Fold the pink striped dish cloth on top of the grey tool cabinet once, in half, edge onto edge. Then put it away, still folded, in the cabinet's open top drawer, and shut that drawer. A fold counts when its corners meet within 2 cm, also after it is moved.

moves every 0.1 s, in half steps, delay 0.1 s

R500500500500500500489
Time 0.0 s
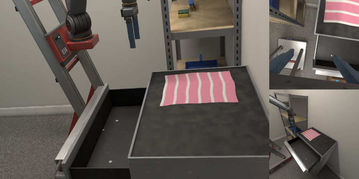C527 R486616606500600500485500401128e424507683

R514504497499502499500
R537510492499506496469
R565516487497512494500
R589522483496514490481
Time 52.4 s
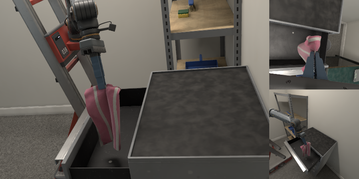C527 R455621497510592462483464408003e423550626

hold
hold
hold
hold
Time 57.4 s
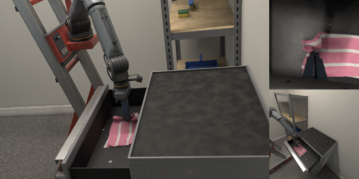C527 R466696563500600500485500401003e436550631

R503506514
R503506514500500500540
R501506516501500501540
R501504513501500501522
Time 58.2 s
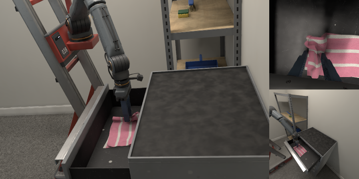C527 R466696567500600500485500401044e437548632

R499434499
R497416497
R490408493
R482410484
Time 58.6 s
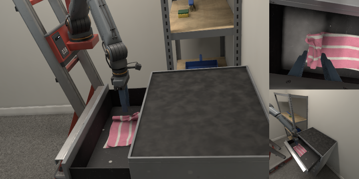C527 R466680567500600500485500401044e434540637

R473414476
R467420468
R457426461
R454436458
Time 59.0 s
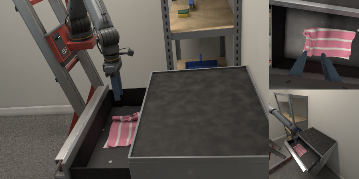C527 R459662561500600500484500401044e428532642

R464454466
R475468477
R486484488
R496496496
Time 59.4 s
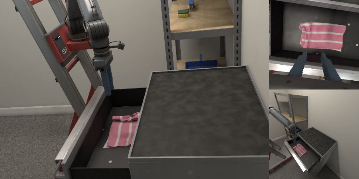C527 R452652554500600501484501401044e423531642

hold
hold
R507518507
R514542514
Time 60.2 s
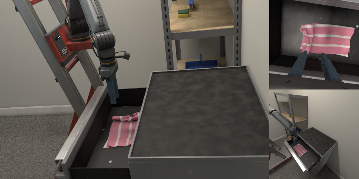C527 R456668559500600501484501401044e427534640

R521584522
R514574517
R510566510
R504560504
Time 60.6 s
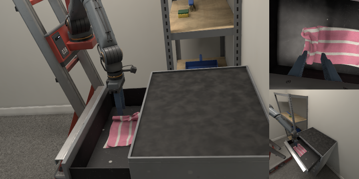C527 R461686564500600501485501401044e432541635

R500544500
R500530500
R500522500
R500518500499500499508
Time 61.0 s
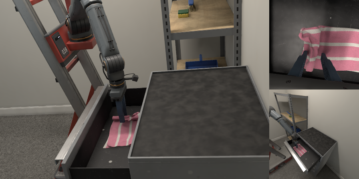C527 R461695564500600501484501401044e434547631

R500510500
hold
hold
hold
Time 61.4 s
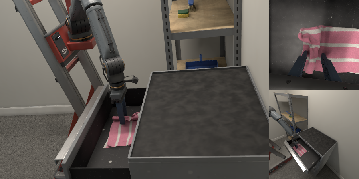C527 R461697564501600500484500401045e434549630

hold
R500500500500500500508
R500500503
R501500507500500500508
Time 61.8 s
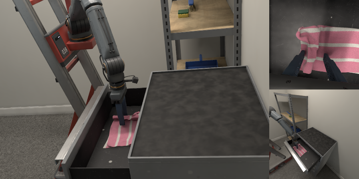C527 R461697564501600500484500401060e434549630

R501500510
R501500510
R501500510
R500500508
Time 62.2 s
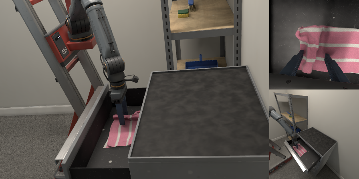C527 R461697566501600500485500401068e434548631

R500500506
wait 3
R500500500500500500508
R500502500500500500517
R501502504
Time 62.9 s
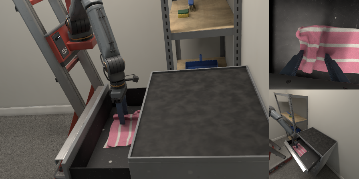C527 R461697567501600500484500401068e434547632

R501502507500500500525
R501500510
R501500510500500500511
R501500510
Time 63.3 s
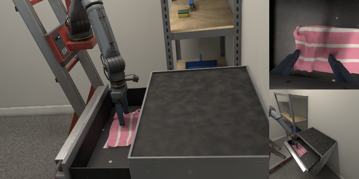C527 R462697568501600500484500401093e434547632

R501500510500500500508
R501500510
R503500509
R501500510
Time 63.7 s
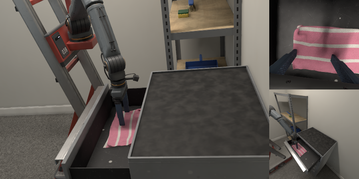C527 R462697570501600500484500401110e435546633

R501500510
R501498507
R501492504
R500472503
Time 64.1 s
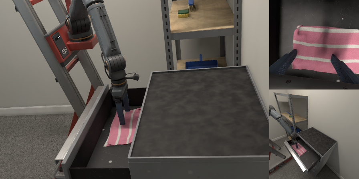C527 R462697572501600500484500401110e435545634

R500450497500500500484
R506434475500500494500
R513430448499500487460
R521454421496500479464
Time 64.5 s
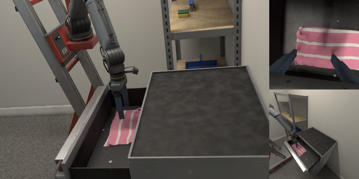C527 R463688570502600500485500401102e433540637

R525480403496500473460
R526496394496500473473
R528498394496500473478
R533504393496500476500
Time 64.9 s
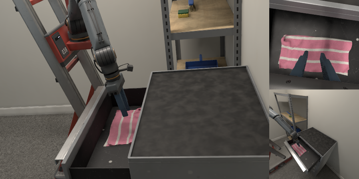C527 R468681550520598498485501401039e428545631

R538512396496500482497
R544520402497500489500
R545524406497502494500
R539524426497502497500
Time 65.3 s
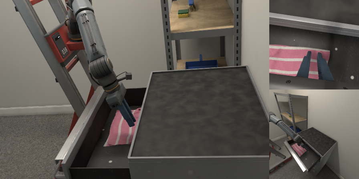C527 R475683528532595496485501401020e427565619

R529518449
R516510473
hold
R500500500499500499500
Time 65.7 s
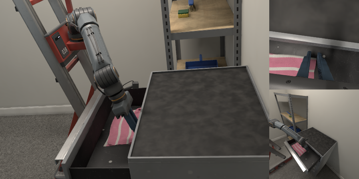C527 R481687516533594496485501401020e430583614

R500500500
R500502500
R498514510
R494528517
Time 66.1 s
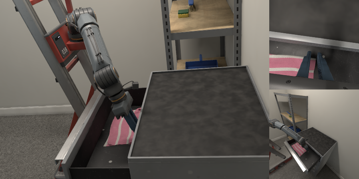C527 R481687516534594495485500401020e430583614

R491530514
R490526510
R489518505
R487516504
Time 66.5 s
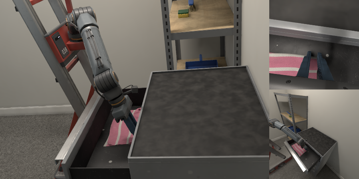C527 R480693518534594495485500401020e429581614

R489512503
R491510503
R491510503
R493510501
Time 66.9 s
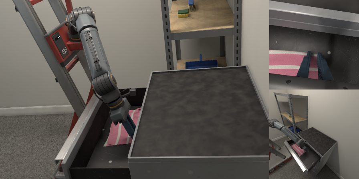C527 R477696519534594495485500401020e428581614

R494506500
R497502500
R499488501
R496470504501500504500
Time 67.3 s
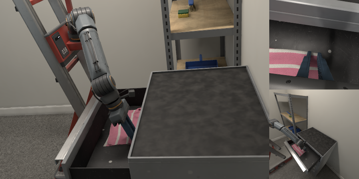C527 R476696519534594495485500401020e428582614

R487452510501500510500
R483444517501500516500
R483448520503500517500
R486460517504500516500
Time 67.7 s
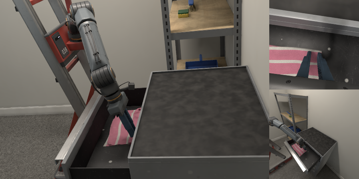C527 R474687521528596495485500401020e428573616

R490480510
R497492503500500503500
hold
hold
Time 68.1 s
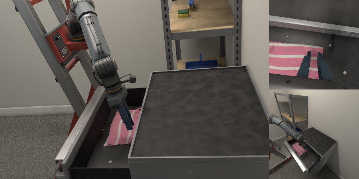C527 R472682524521598497484500401020e429569618

R487502498501506504500
R473502495503512509503
R458502491505520511500
R446502491505526514505
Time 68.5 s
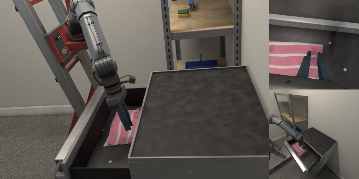C527 R469682523518598497480500402020e429569618

R442502489505528517500
R441504488505528517500
R441514488504524516500
R444524491503518511500
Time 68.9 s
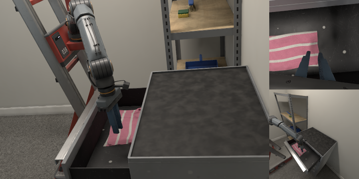C527 R457683521506600499460501408025e427572616

R456528492501510507500
R469528494
R486516497
R496506499500500500500
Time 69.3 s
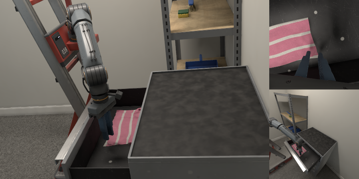C527 R447689519500600500452500412025e424577614

R500500500
hold
R499502501
R499512501
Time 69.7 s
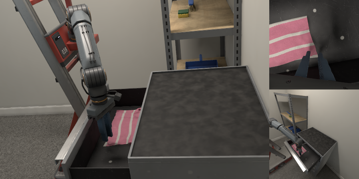C527 R446689519500600500452500412025e424578614

R499522501
R497526500
R497524500
R500520500
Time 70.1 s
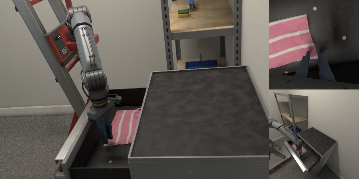C527 R446693519500600500452500412025e424580613

R501516501
R500508500
hold
R500500500
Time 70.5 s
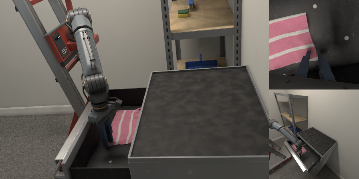C527 R446697519500600500452500412025e424582613

R500500500500500500492
hold
hold
hold
hold
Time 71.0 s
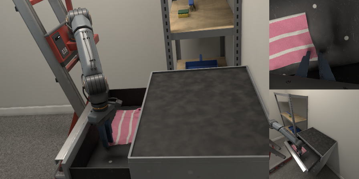C527 R446697519500600500452500412017e424582613

hold
R500498500500500500492
hold
R500500500500500500495
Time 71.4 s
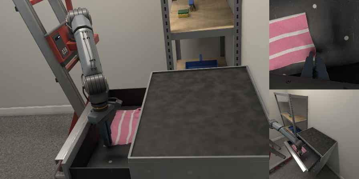C527 R446697519500600500452500412008e424582613

hold
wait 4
R500498500
R497492497
R494484494
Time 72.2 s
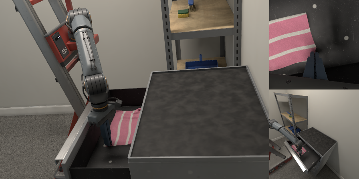C527 R446697519500600500452500412002e424582613

R487486493
R485494493
R490500496
hold
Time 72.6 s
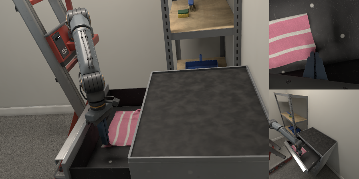C527 R443694517500600500452500412002e422582612

hold
hold
R499500499500500500510
R497500497500500500514
R497500494
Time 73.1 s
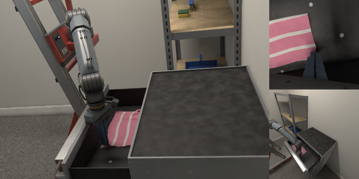C527 R443695517500600500452500412002e422582612

R499498496
R499498499
R500494500
R503478500
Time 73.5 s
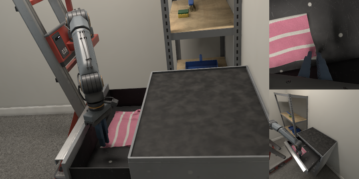C527 R442694516500600500452500412016e422583612

R506462506500500500525
R514456531500492500500
R522462560500482500540
R529478581500476500540
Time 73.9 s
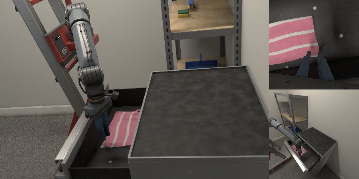C527 R444687521500600500456500410033e423576614

R527498591500474500540
R528506595500472500540
R528508592501472501540
R522522574503478500500
